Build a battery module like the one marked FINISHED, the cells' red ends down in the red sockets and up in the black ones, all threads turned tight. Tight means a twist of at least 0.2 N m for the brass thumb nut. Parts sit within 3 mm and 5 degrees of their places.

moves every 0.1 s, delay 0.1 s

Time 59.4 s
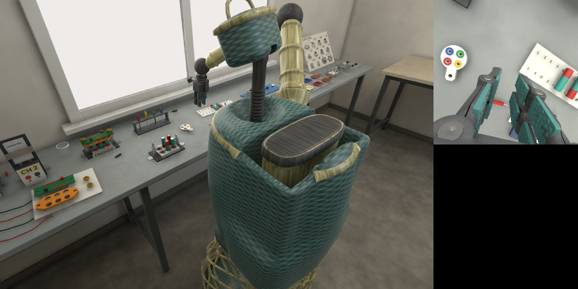C535 R475660597483596521566495575025e587546559

R532500541509506512500
R532502542509506511500
R530504542509507511500
R530508541510508511500
R530513539510507510500
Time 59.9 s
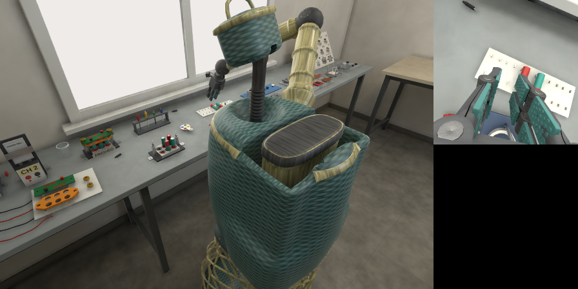C535 R491662617468587538575499566025e605550557

R528518537511507509500
R524522532510506508500
R518523525508505506500
R511521517505504504500
R505519507503502501500
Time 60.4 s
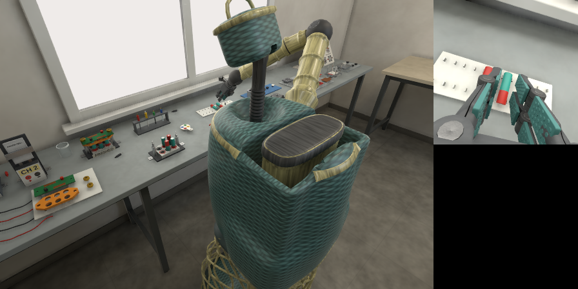C535 R504673633461574554582501558025e619563561

R501512501
R500504499
hold
hold
R498500500
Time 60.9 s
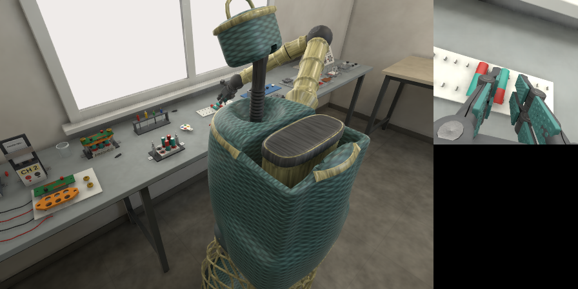C535 R506677634461573556582500557025e622570564

hold
hold
hold
R497506502500500500504
R495512504
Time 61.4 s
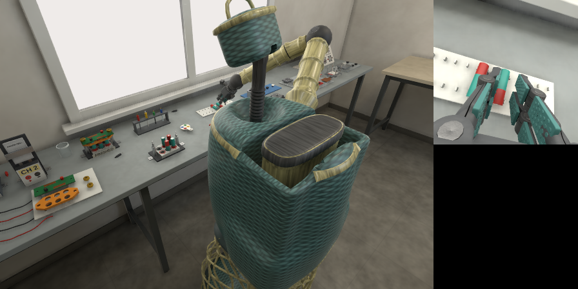C535 R505677634461573556582500557025e621570564

R494514505499500500500
R495511504
R497507502
R500506499
R500503499
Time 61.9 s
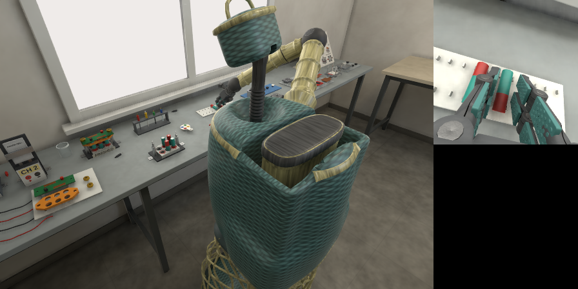C535 R503684637461574555582500557029e618573568

hold
hold
hold
hold
R500500500500500499471
hold
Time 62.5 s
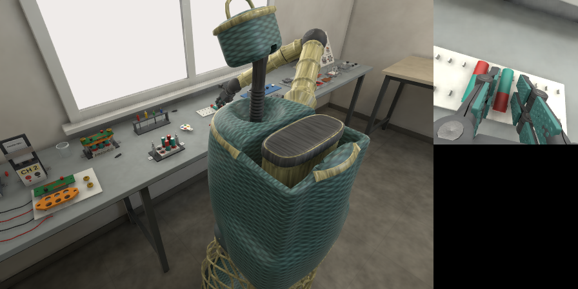C535 R503684637461574555582500557029e617574568

R500499499500500500500
R500499499
R500498499
R499489500
R499478499
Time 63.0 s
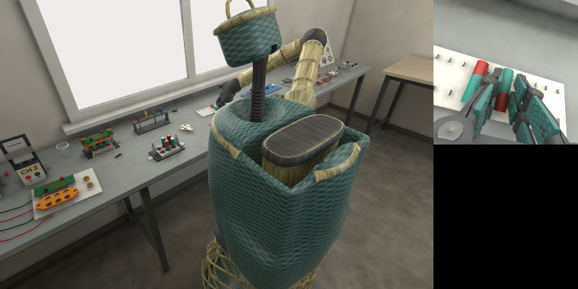C535 R503684637462574555582500557020e617573568

R497466495499499499500
R494458490497498497500
R488456484494497494500e481456478
R483459478492496493500e488471484
R481464473490495491500e490481489
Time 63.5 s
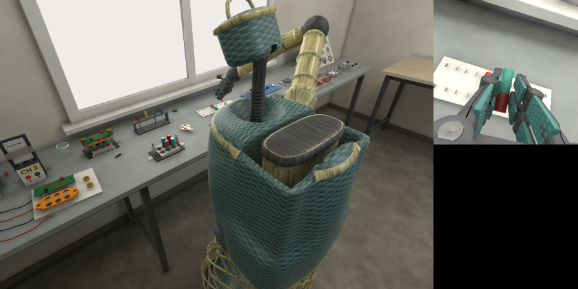C535 R500666633463578551580499560020e613557560

R478467468489494490500e487486494
R473473462488493489500e480488498
R468479458489493488500e470488500
R467488456490493487500e462489501
R468494457491493487500e458489501
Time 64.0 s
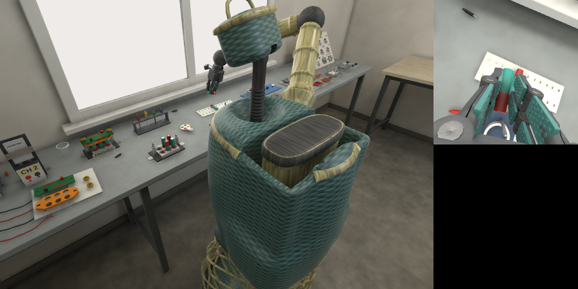C535 R487650615474592530573498568020e604548556

R468498456491494487500
R468500456491494488500
R468500455491494488500
R468500456491494487500
R468500456491494487500
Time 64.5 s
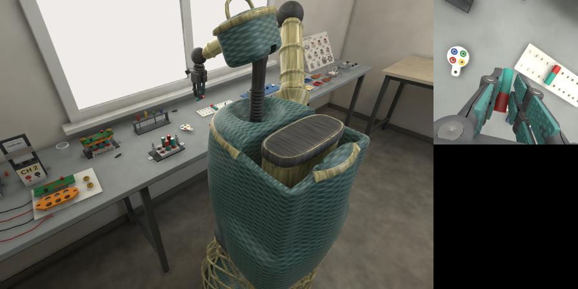C535 R469649592494599512564494577020e579543557

R468501456491494487500
R469500456492494488500
R468500457492494488500
R468500456491494488500e445505491
R468500457491494487500
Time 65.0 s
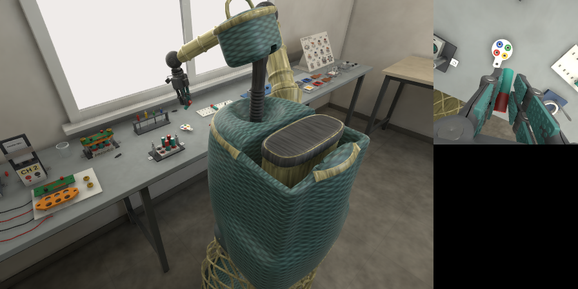C535 R451649569517598497553493585020e551543555

R469499457492494487500
R469500457492494488500
R469500457492495488500
R469501457492495487500
R469504457492494487500
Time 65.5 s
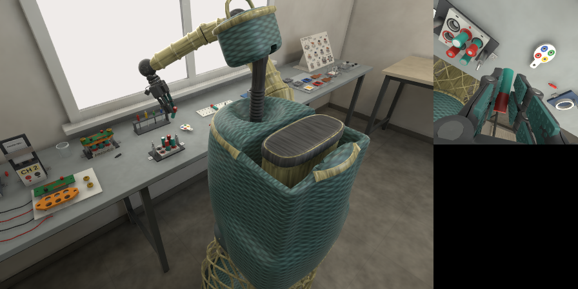C535 R434649546541590485542497591020e521549550

R469507457493494487500
R471512459494494487500
R472517461495494487500
R478527467496495488500
R486536474497496491500e462533483
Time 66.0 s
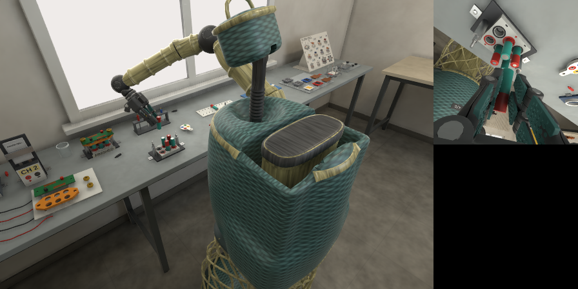C535 R416654523563575480531500595020e491564540

R495539485498497495500
R501535494
R504527499
R503520500
R502511500
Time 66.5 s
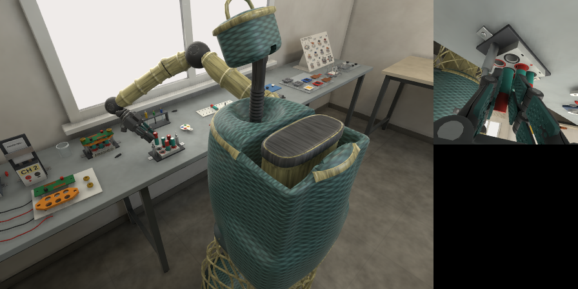C535 R413672516571568480526501596020e479578536

hold
R500500500
hold
hold
R501499500
R501499500500500499500
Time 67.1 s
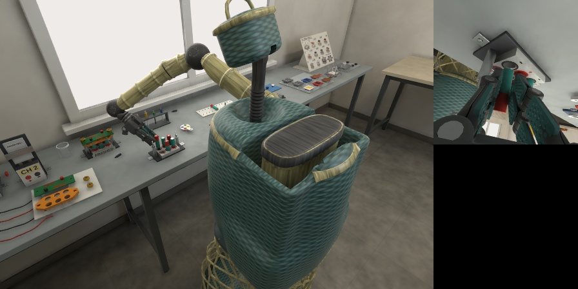C535 R413676516570568480526501596020e479579537

R499499500500500497500
R498501500500500496500
R499504500
R500506499
R500507499
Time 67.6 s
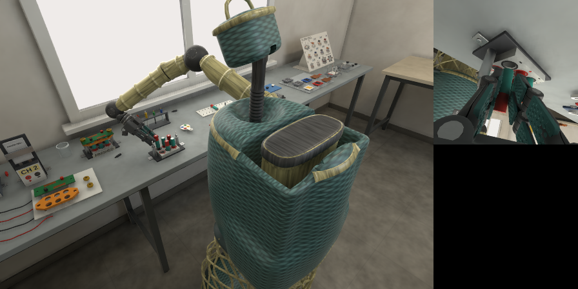C535 R413676516573565480526500596020e477581536

R500508500
R500508500
R500507500
R500506500
R500506500
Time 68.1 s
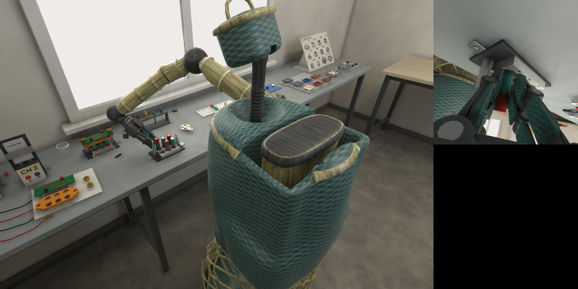C535 R413680516573565480526500596020e476584537

R500505499
R500504499
hold
hold
R500500500500500501510
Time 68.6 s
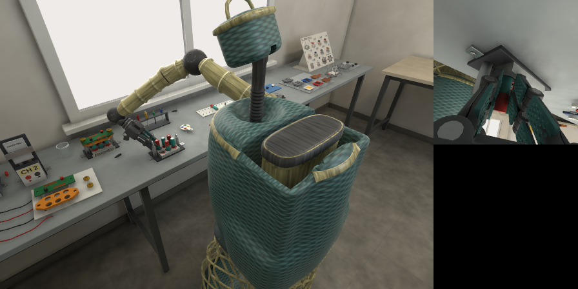C535 R413683516573565480526500597020e475585537

R500500500500500500505
hold
R498492500
R496482501
R496470504500501502500
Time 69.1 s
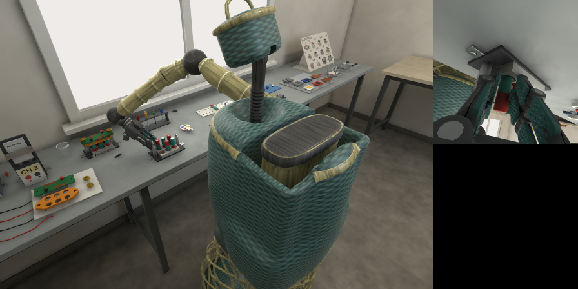C535 R413680516573565480526500597025e476584536

R498462510501502503500e513474500
R507463520502503507500
R518470530503505511500
R526479537505507513500
R530486541506507514500
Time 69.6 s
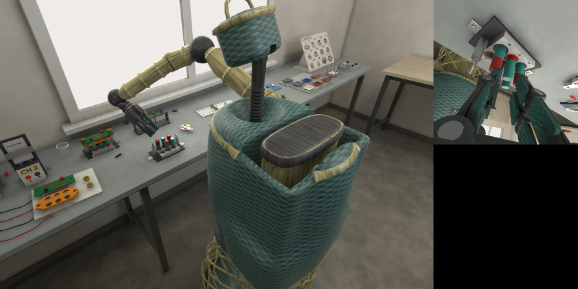C535 R415664524565573479531499595025e487570540

R530492541507506514500
R530495541507507514500
R530498541508507514500e553475516
R531499543509506513500
R531499542509506513500
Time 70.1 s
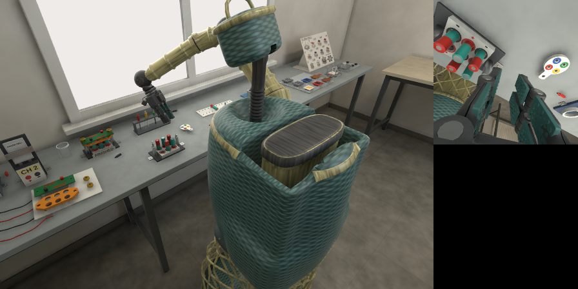C535 R433660546541590484544496590025e517554552

R531500542509506513500
R531500542509506513500
R530499542509506513500
R530499541509507513500e551489505
R530500542509507513500e550491503
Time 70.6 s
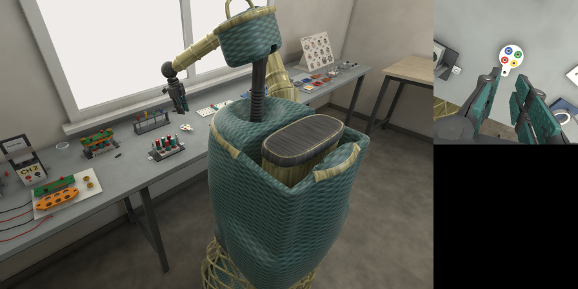C535 R450660569517599497555493583025e546546557

R530500542509506513500e549494502
R530500542509506513500e549496502
R531499541509506513500e548497501
R531499542509506513500e546499499
R530501542509507513500
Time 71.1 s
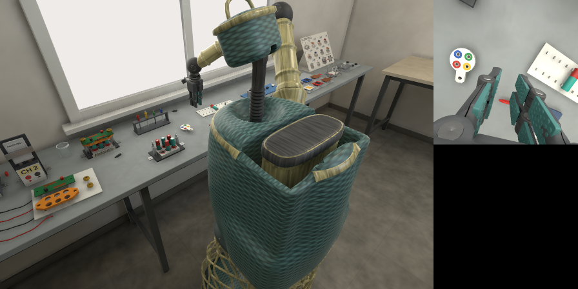C535 R468660592493599513567495574025e573544558

R530502542509507513500
R530506541510507512500
R530510541511507511500
R528515539512507511500
R526520537512507510500e493489492
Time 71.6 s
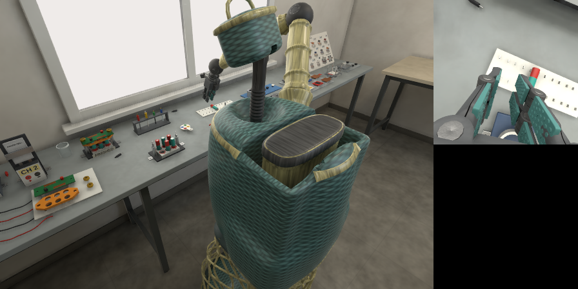C535 R485663614473591533576499565025e593545556

R521522529510506508500e488494497
R516523521508504505500
R509521512505503503500
R504518506
R499510501
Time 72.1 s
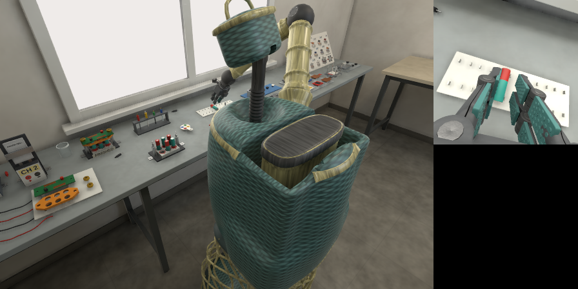C535 R496675628465580549582500558025e595548558

R498502499
R499499498
hold
hold
hold
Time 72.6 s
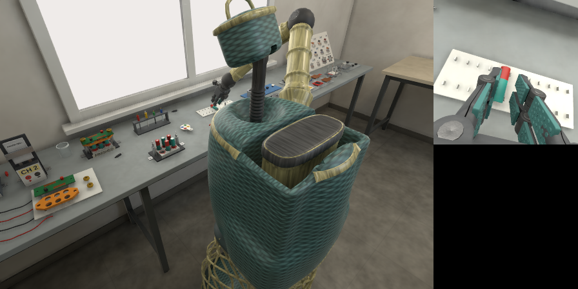C535 R496677628466580549582500557025e596551561

hold
R499499499
hold
hold
hold
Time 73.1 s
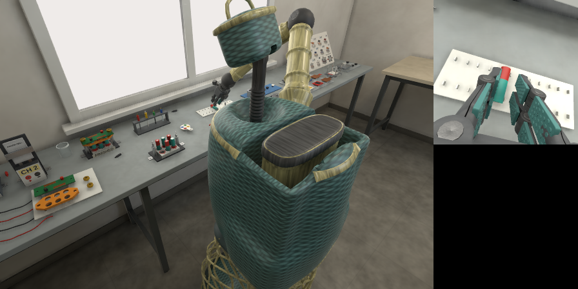C535 R495678628466580549582500557025e596551561

R497506501500500500504
R494512504
R493514505
R494512504500501499500
R497508501
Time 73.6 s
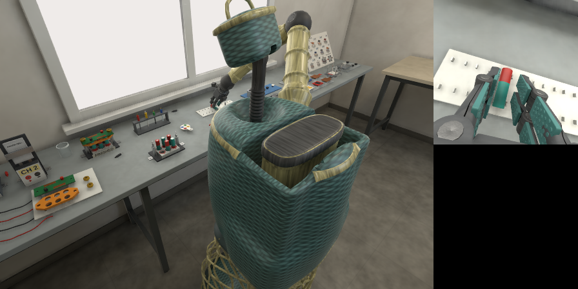C535 R494682630466580549582500557029e594554564

R499506499500500500500
hold
hold
hold
hold
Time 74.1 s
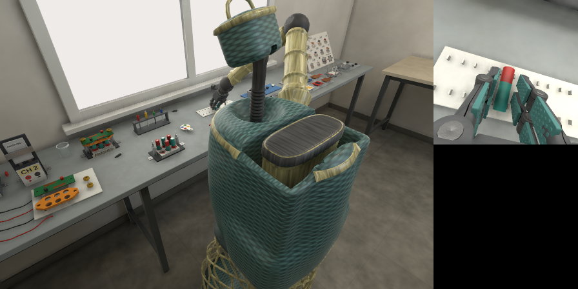C535 R493685630466580549582500557029e593557565

hold
hold
R500500500
hold
hold
R500499500500500500471
